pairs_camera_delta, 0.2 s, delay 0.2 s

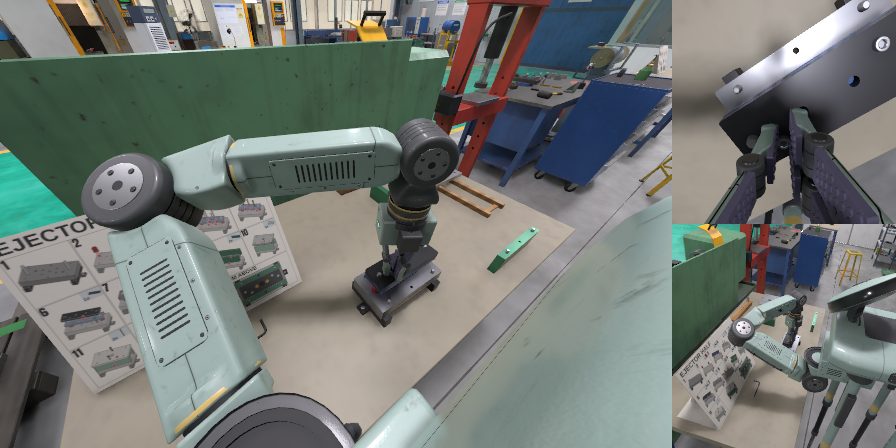R 115 89 458, 1 74 67, 100 -2 1, 9. Base. Camera 504, 0 -74 -67

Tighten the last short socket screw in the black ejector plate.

position x=+5 y=+2 z=-1 rotation rx=+0.5 ry=+37.6 rz=+34.5 grip=-3 | base forward=+0 left=+0 turn_left=+0.0
